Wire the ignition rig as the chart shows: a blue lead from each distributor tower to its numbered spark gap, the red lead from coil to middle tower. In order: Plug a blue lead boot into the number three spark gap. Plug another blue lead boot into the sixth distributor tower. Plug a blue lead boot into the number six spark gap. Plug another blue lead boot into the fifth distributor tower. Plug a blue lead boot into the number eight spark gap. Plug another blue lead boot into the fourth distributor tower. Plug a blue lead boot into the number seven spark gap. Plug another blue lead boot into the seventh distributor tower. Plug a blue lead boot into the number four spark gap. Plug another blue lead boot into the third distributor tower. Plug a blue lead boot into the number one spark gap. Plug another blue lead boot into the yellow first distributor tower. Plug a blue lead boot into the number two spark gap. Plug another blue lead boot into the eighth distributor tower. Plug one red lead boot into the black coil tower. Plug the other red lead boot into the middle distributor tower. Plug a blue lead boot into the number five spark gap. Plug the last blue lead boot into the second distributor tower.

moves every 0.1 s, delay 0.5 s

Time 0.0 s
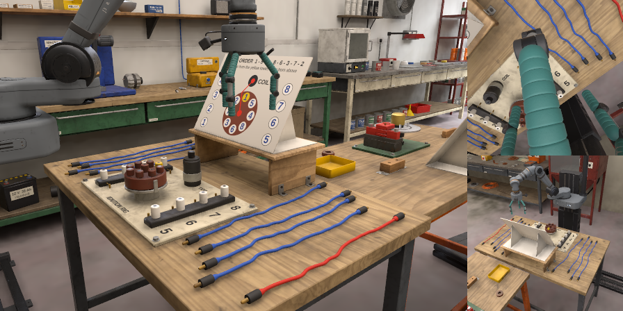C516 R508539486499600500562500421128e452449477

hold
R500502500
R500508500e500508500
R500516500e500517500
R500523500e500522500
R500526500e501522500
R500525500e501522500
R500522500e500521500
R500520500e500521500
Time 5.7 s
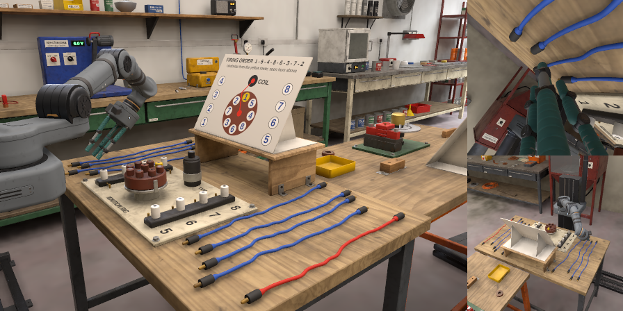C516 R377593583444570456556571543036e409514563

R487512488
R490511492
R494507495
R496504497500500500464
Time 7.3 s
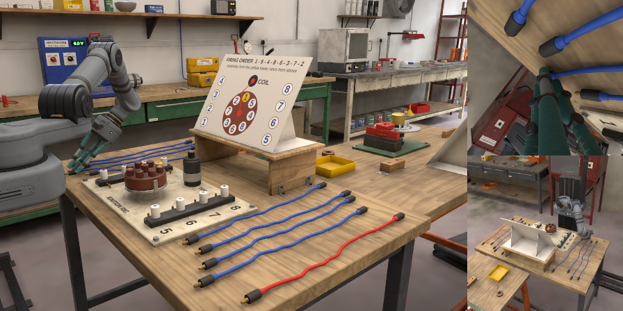C516 R363603570444569455554572544020e403509561

R500483500
R500482499
R500485499
R499488500
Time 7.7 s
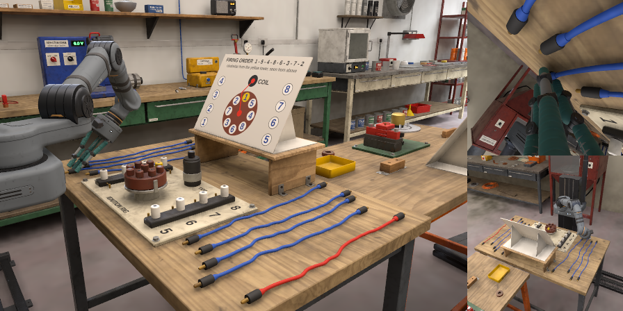C516 R364601570444569455554572544020e403508561

R499494500
hold
hold
hold
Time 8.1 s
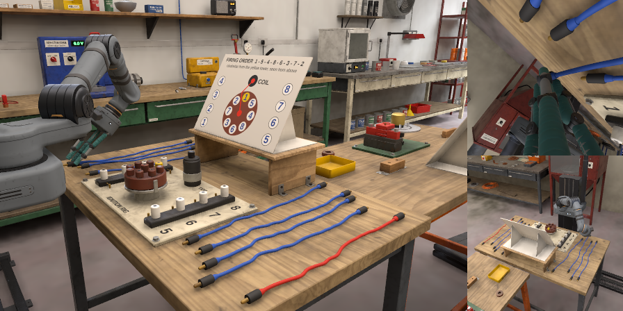C516 R364594570444570456554572544020e403503559

hold
hold
hold
hold
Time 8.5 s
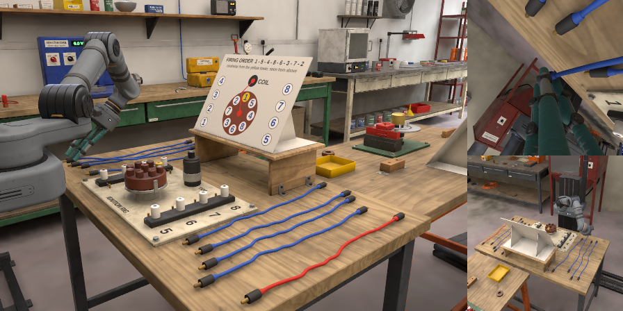C516 R363591570444569455554572544020e403502558

hold
hold
hold
hold
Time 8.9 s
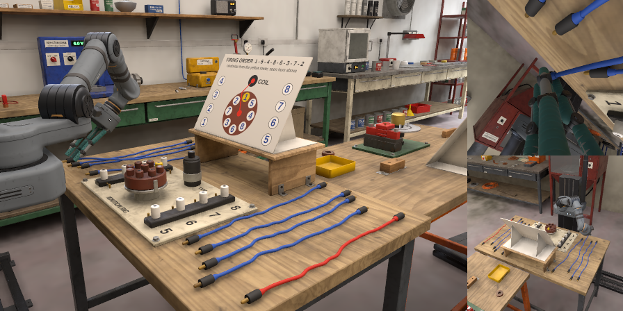C516 R363591570444569455554572544020e403502558

hold
hold
hold
hold
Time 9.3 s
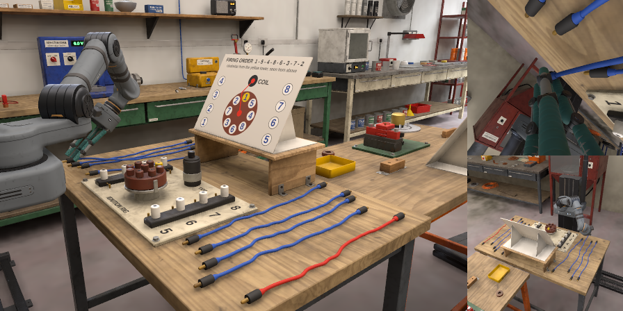C516 R363591570444569455554572544020e403502558

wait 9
R508497499496503493500
R517495499491507486500
R524493499489511479500
R529491498487514475500
R531490497487515473500
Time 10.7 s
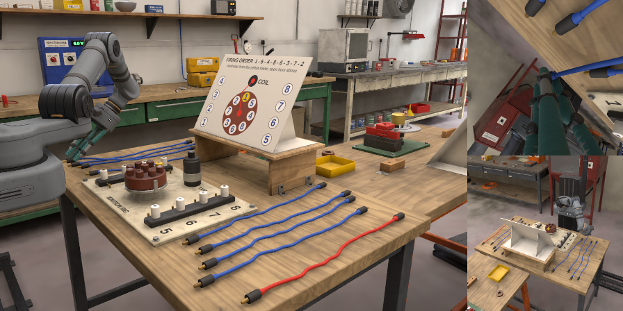C516 R363591570444569455554572544020e403502558

R531491497488515472500
R532491498489516471500
R531490498490516471500
R531490497492516471500
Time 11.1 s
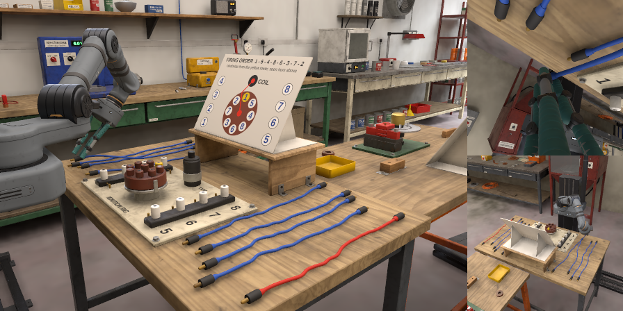C516 R372589570455576452575561526020e402499557

R532490497494516470500
R532490498495517470500
R531490498496517470500
R531490498497516470500
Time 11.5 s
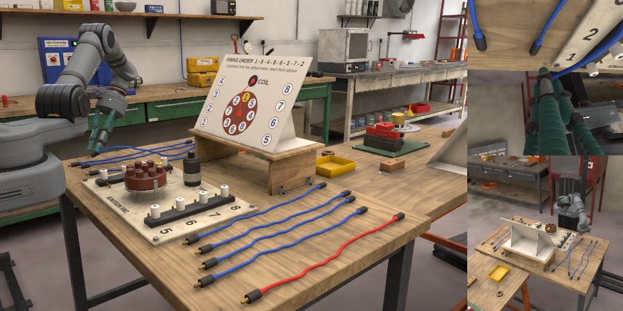C516 R386585569476582448597526497020e400495556

R531490498499516470500
R531490497500516470500
R532490497501515470500
R532492496503514470500
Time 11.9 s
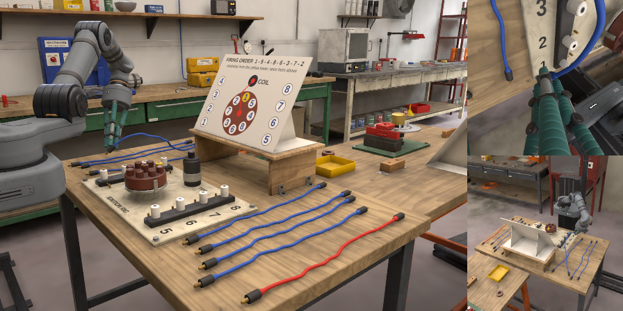C516 R399580568499583444594481471020e397494556

R530497494504513473500
R524509490503508482500
R516519488501504491500
R509520491
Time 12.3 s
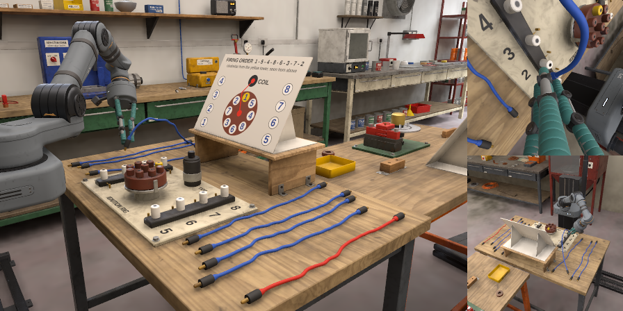C516 R413575567521578441567444451020e395494557

R503514497
R500507500
hold
hold
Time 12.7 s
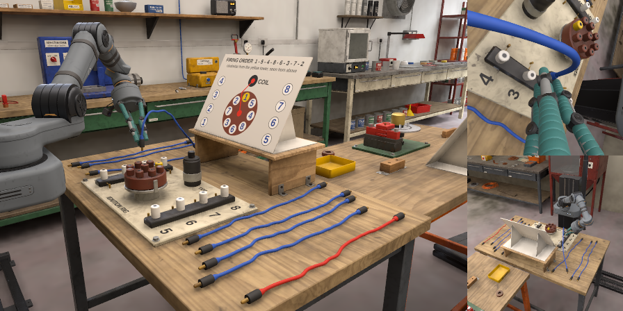C516 R425577564537571440537429440020e395495557

hold
hold
R499500501
R498501501
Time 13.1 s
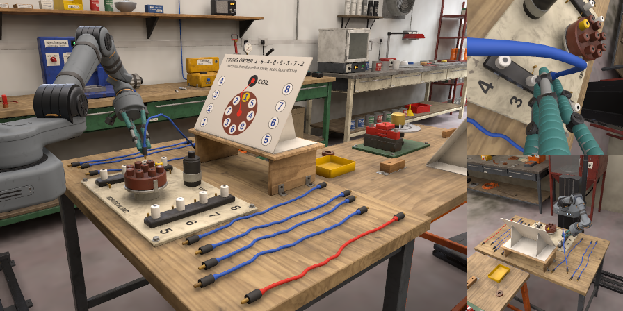C516 R426582562538570439536429440020e397497558

R498502501
R499502501
R500503501
R500505500
R500506500
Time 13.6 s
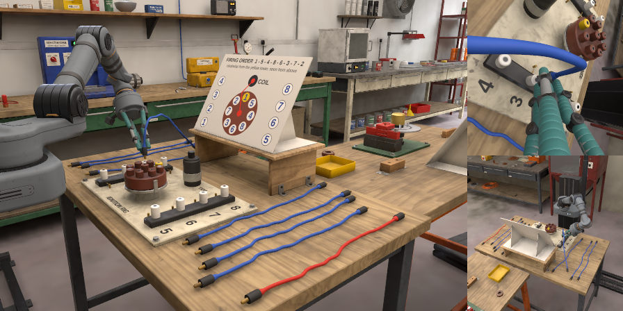C516 R426582563537570439536429440020e397497558

R500506500
R500504500
R500502500
hold
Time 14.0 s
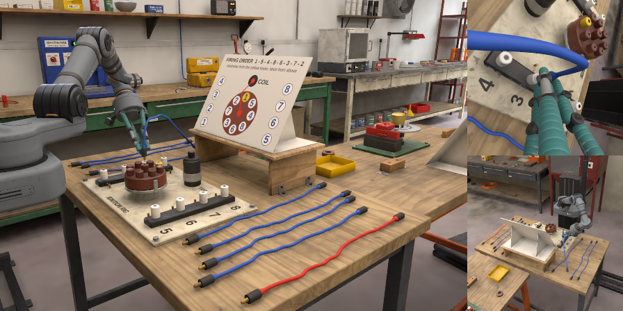C516 R426583563537570439536429440020e396498558

hold
hold
R500505500
R500509500
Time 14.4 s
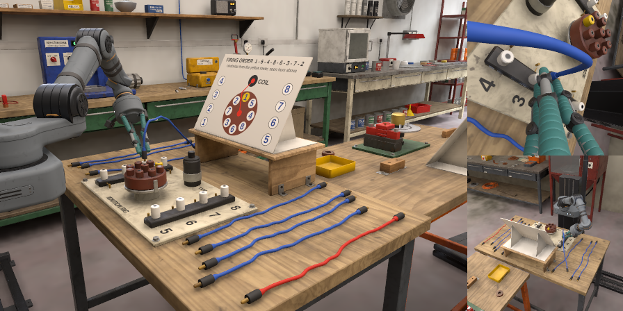C516 R426585563538570439536429440020e396499559

R501511500
R501511500
R501511500
R501510500
hold
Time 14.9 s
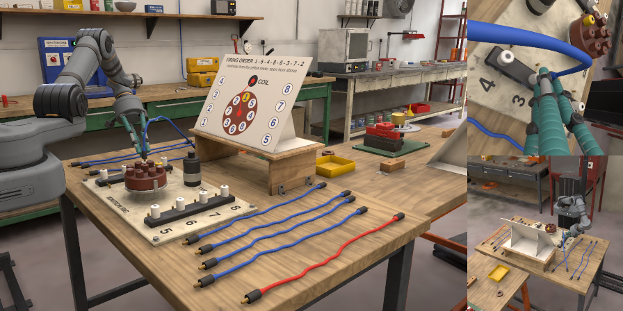C516 R426586563538570439536429440020e396499559

hold
hold
hold
hold
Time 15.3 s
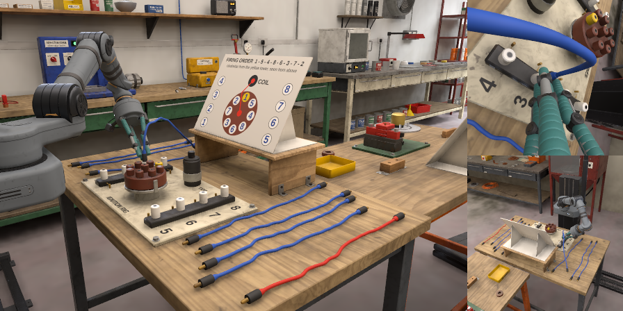C516 R426588563538569439535428440020e396502561

hold
hold
hold
hold
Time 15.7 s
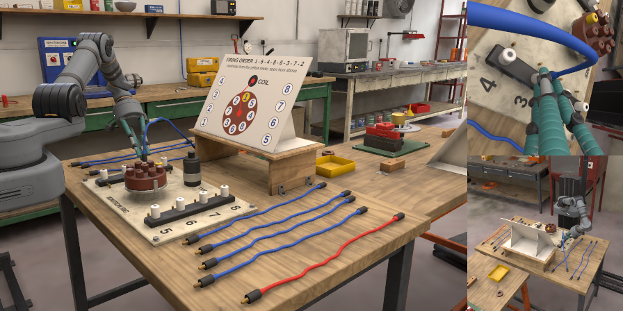C516 R425588563539569439535427441020e396502561

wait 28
R501509499502500503500
hold
R502508499502500503500
R502506499502500503510
R502506499502500502507
hold
hold
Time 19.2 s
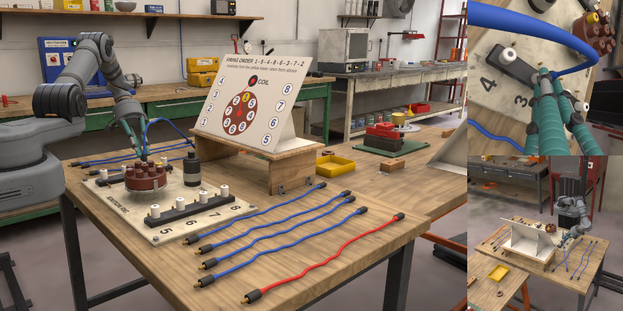C516 R425588563538569439535428440019e396502561

hold
hold
hold
hold
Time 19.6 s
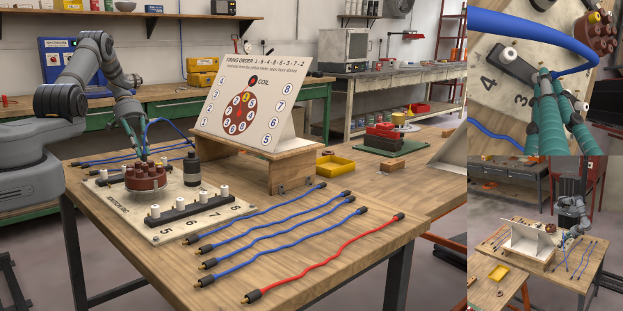C516 R425588563538570440536429440018e396501560

hold
hold
R500500500
hold
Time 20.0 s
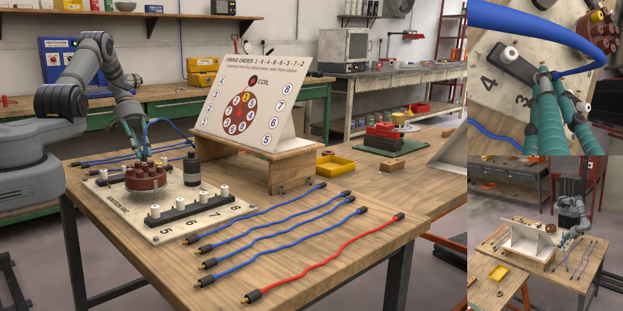C516 R426590563537571440537430439026e397501560

R499498500
R497494504
R494489510500500500507
R490481517
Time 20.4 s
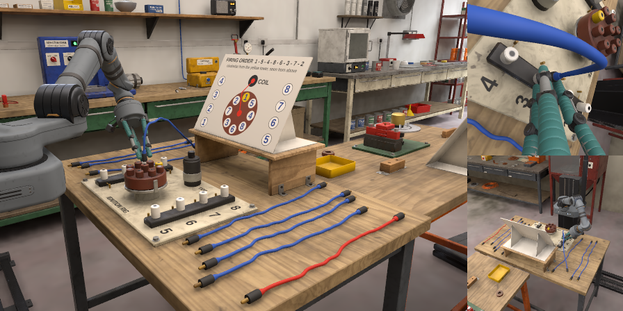C516 R426590563537572441537430439026e397501560

R487474524501501500500
R487473536506501499500
R490477547512502497500
R498487555520504496500
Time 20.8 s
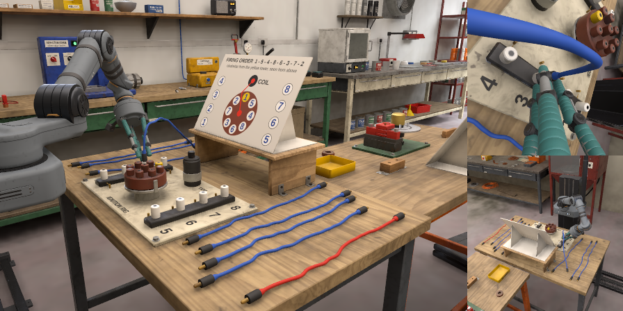C516 R425588563537572441537430439026e397500559

R506499559527505496500
R515504557531505496500
R522505553532506497500
R529505547533506499500
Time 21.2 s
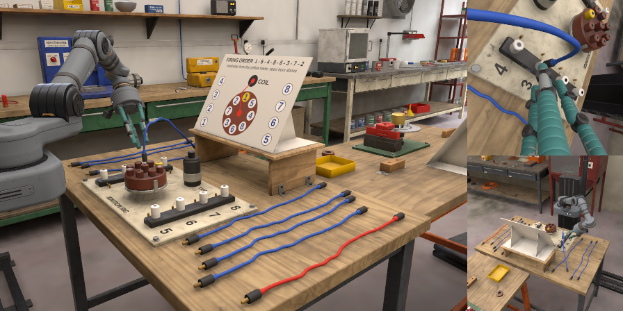C516 R420578574536574443536433435033e392500561

R536505543534506500500
R543505537534507502500e540485467
R546504532533507503500e542491466
R543503525529505503500
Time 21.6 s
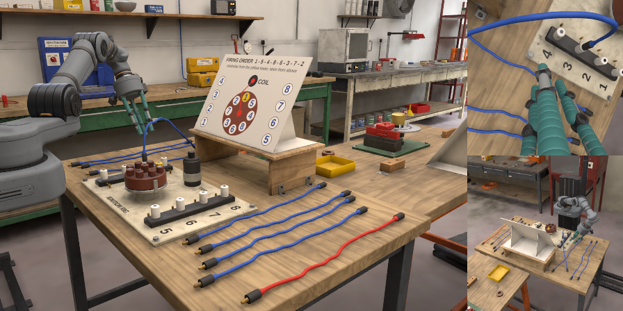C516 R422576598538588470528459413033e392501562

R535502519524504503500
R525502513518503503500
R518502508513501503500
R510501505507500502500
